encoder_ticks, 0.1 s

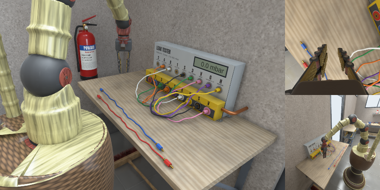R joints -27 20 28 81 3 44 -22, 613 306 151, 9 9 -99, 73 -69 0, 30. Torso joints 252. Base. Camera -174 -527 527, 68 59 -43, 66 -75 4
1744,2279,2370,2966,2085,2545,1796,30,252,0,0,2048

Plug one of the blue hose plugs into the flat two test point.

1706,2273,2388,2987,2106,2521,1704,30,252,0,0,2048
